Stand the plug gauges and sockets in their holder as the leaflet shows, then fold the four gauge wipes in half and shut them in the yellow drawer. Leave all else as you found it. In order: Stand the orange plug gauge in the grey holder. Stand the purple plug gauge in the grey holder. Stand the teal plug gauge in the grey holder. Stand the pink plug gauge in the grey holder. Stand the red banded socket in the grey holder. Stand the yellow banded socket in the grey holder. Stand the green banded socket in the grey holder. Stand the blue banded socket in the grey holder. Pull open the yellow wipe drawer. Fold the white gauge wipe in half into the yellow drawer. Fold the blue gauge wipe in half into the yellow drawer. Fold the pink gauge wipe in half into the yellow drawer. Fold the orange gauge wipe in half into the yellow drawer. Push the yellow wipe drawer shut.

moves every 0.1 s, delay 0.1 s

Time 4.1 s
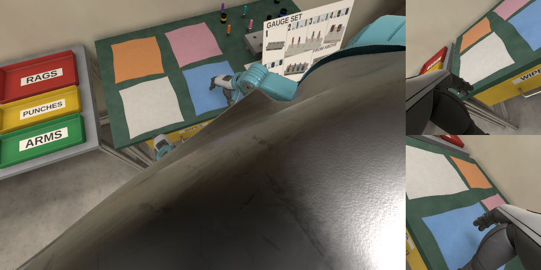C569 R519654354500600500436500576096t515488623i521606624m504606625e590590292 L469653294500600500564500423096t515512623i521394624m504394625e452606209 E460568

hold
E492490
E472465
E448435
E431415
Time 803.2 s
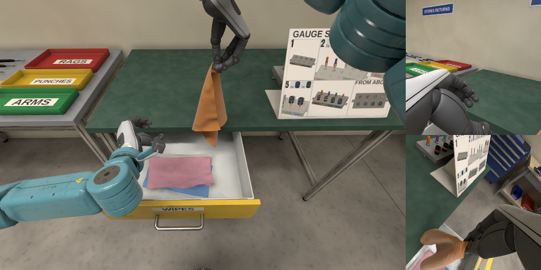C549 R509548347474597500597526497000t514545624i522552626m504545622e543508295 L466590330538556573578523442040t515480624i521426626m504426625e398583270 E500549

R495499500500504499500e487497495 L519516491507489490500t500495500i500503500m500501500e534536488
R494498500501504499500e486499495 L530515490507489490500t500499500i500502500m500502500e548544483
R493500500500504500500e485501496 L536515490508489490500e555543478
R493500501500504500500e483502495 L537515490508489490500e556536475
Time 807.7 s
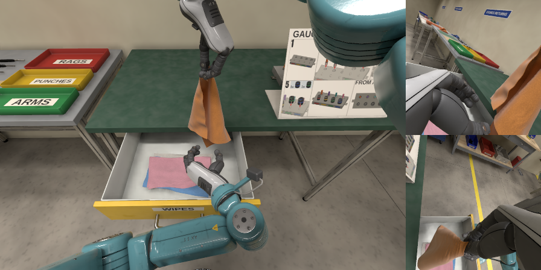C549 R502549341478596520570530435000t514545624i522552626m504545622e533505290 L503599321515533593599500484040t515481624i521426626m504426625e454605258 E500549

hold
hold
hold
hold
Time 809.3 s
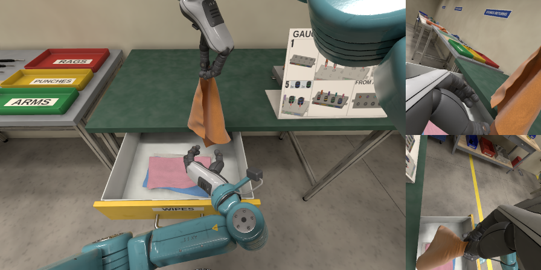C549 R502549341478596520571529436000t514545624i522552626m504545622e533505290 L503599321515533593599500484040t515481624i521426626m504426625e454605258 E500549

hold
hold
hold
hold
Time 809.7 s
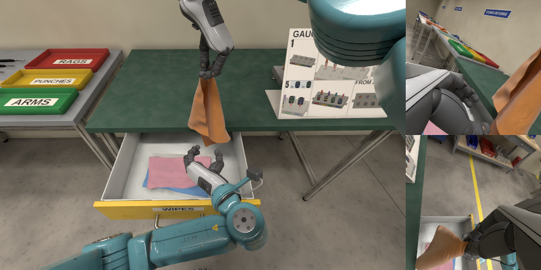C549 R502549341478596520571529436000t514545624i522552626m504545622e533505290 L503599321515533593599500484040t515481624i521426626m504426625e454605258 E500549

hold
hold
hold
hold
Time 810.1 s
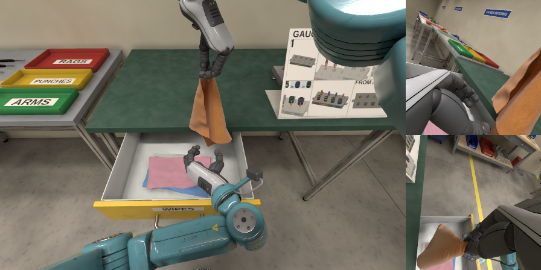C549 R502549341478596520571529436000t514545624i522552626m504545622e533505290 L503599321515533593599500484040t515481624i521426626m504426625e454605258 E500549

hold
hold
hold
hold
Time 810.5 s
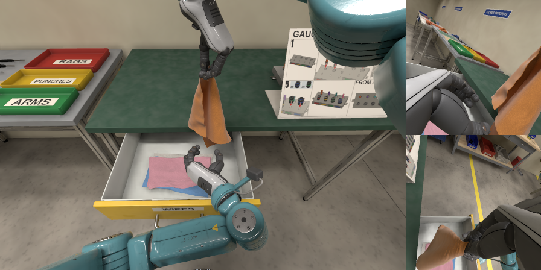C549 R502549341478596520571529436000t514545624i522552626m504545622e533505290 L503599321515533593599500484040t515481624i521426626m504426625e454605258 E500549

hold
hold
hold
hold
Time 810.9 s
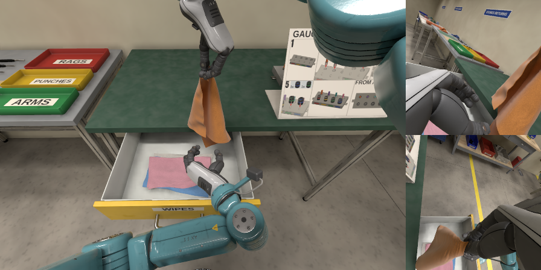C549 R502549341478596520571529436000t514545624i522552626m504545622e533505290 L503599321515533593599500484040t515481624i521426626m504426625e454605258 E500549

hold
hold
hold
hold
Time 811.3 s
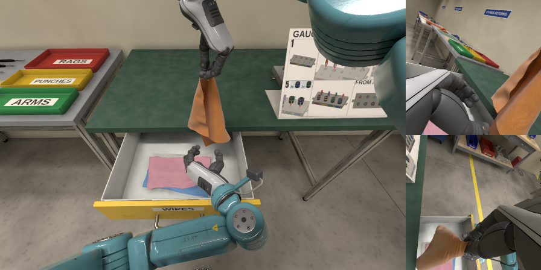C549 R502549341478596520571529436000t514545624i522552626m504545622e533505290 L503599321515533593599500484040t515481624i521426626m504426625e454605258 E500549

hold
hold
hold
hold
hold
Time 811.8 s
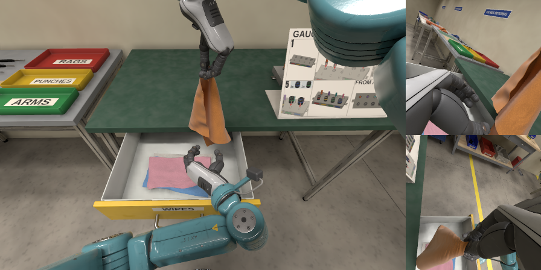C549 R502549341478596520571529436000t514545624i522552626m504545622e533505290 L503599321515533593599500484040t515481624i521426626m504426625e454605258 E500549

hold
hold
hold
hold
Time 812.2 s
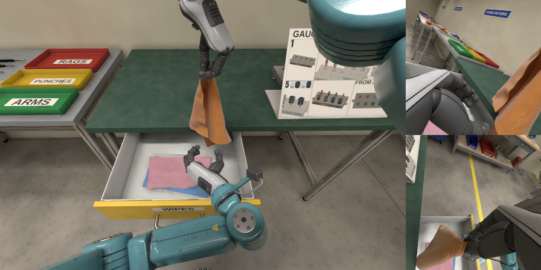C549 R502549341478596520571529436000t514545624i522552626m504545622e533505290 L503599321515533593599500484040t515481624i521426626m504426625e454605258 E500549

hold
hold
hold
hold
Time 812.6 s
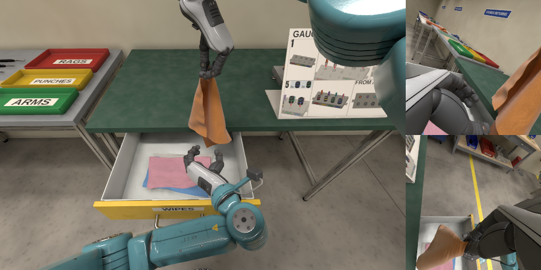C549 R502549341478596520571530436000t514545624i522552626m504545622e533505290 L503599321515533593599500484040t515481624i521426626m504426625e454605258 E500549

hold
hold
hold
hold
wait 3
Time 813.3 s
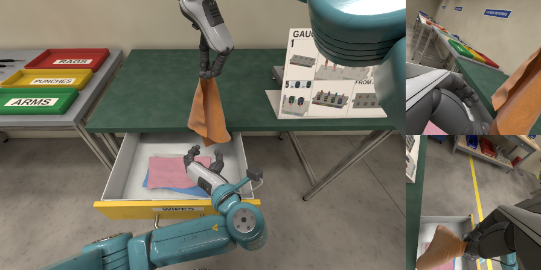C549 R502549341478596520571529436000t514545624i522552626m504545622e533505290 L503599321515533593599500484040t515481624i521426626m504426625e454605258 E500549

hold
hold
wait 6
L500499502t500499500i500501500
L498496509e498496509
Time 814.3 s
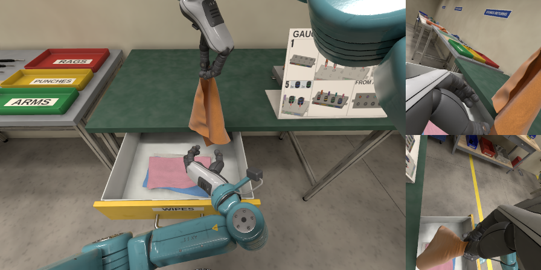C549 R502549341478596520571530436000t514545624i522552626m504545622e533505290 L503599321515533593599500484040t515481624i521426626m504426625e454605258 E500549

L496493517t501493499i500505499m500502499e496492517
L496492522t500498500i500503500m500502500e495490521
L498493523t500496500i500504500m500504500e496489522
L500496520m500504500e497489520
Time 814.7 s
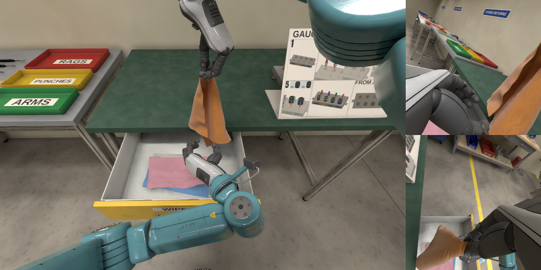C549 R502550341478596520571529436000t514545624i522552626m504545622e533506290 L501597328515533593599500484034t515477624i521429625m504428625e453601266 E500549

R500500500 L501500516t500494499i500504499m500501500e498490516
L501503513t501485497i500510498m500504499e498492512
L500503511t500499500i500501500m500501500e498494509
L499503510t500496499i500503499m500503499e498495507
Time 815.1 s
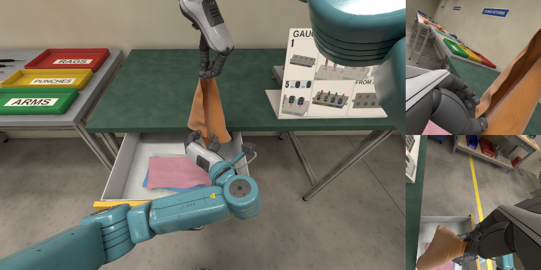C549 R502549341478596520571530436000t514545624i522552626m504545622e533505290 L502597334515532593599500484018t516467623i521437624m504432625e452598271 E500549

L499503509t499508502i500495501m500500501e498495507
L500502505
Lm500499501
L500500500
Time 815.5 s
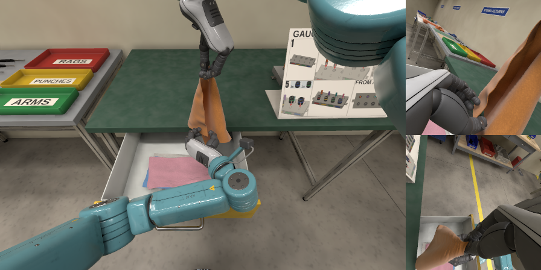C549 R502550341478596520571529436000t514545624i522552626m504545622e533505290 L501598337515533593599500484026t515474624i521433625m504432625e452596273 E500549

hold
hold
hold
hold
